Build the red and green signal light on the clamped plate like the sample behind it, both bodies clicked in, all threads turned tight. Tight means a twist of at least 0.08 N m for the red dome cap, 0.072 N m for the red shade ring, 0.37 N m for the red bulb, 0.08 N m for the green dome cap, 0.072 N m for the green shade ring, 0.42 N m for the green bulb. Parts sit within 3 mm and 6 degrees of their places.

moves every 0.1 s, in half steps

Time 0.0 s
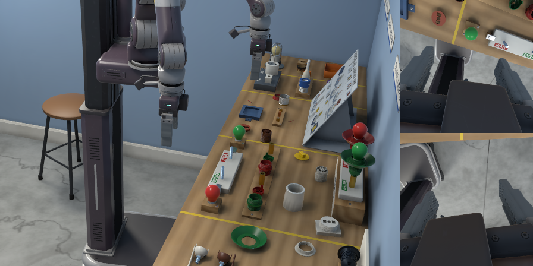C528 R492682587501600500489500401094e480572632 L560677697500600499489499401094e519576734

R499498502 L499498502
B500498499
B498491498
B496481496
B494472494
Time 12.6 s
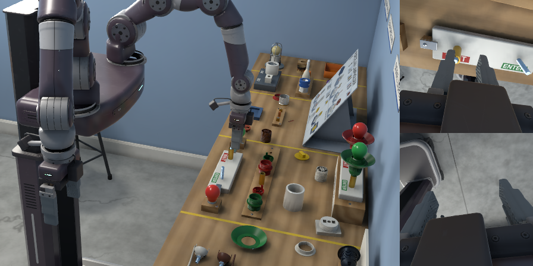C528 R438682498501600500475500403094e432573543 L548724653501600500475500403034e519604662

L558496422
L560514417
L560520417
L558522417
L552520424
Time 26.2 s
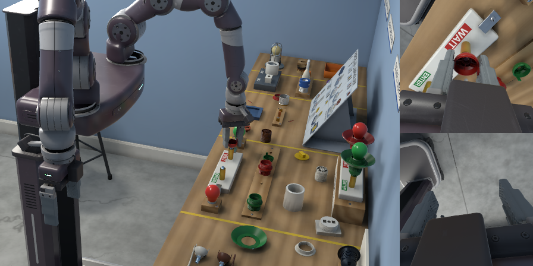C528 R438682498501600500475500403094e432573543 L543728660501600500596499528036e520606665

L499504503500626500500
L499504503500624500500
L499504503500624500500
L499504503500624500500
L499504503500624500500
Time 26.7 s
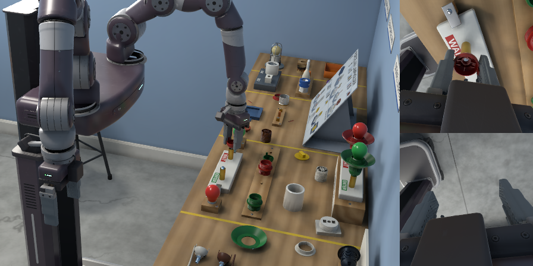C528 R438682498501600500475500403094e432573544 L543729660501600500558499418037e521606665

L501504502500624500500
L501504502500624500500
L501504502500624500500
L501504502500626500500
L501504502500626500500
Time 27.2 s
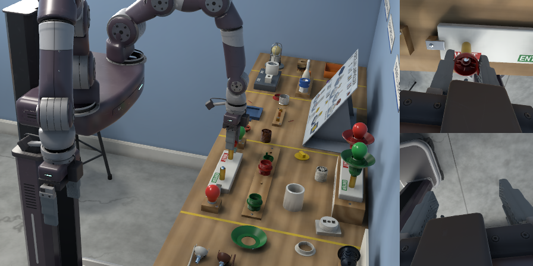C528 R438682498501600500475500403094e432573544 L543729660501600500451500413036e521606665

L501504502500624500500
L499504503500624500500
L499504503500624500500
L499504503498624501500
L499504503498624501500
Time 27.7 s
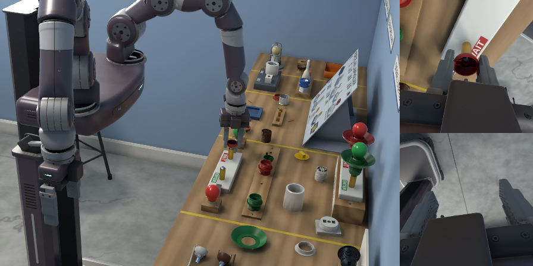C528 R438682498501600500475500403094e432573544 L543729660501600500400501505036e520606665

L499504503500626500500
L499502503500624500500
L499498503500624500500
L499496503500624500500
L499492503500616500500
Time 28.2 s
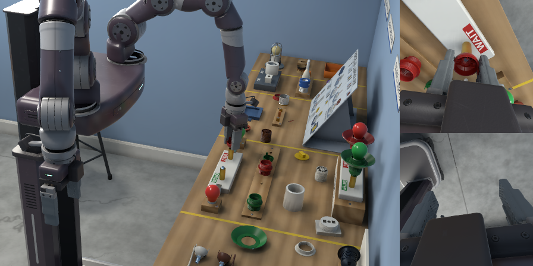C528 R438682498500600500475500403094e432573544 L543729660501600500452501588036e520606665

L499492503500574500500
L499490503500528500500
hold
hold
L499490503500500500516
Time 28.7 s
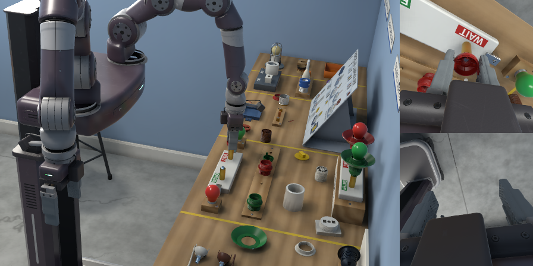C528 R438682498500600500475500403094e432573544 L543729660501600500494500600036e520605665

hold
L496494501
hold
L501502502500492500500
L499502503500450500500
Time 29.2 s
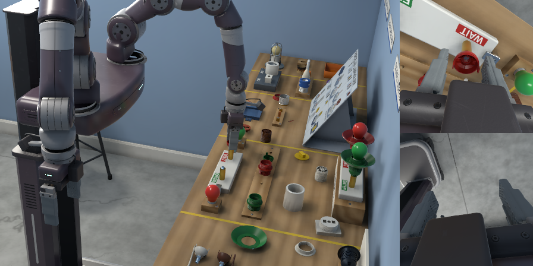C528 R438682498500600500475500403094e432573544 L543728660501600500492500600052e520605665

L499500503500404500500
L498498501500382500500
L498500501500378500500
L499500503500378500500
L499500503500378500500
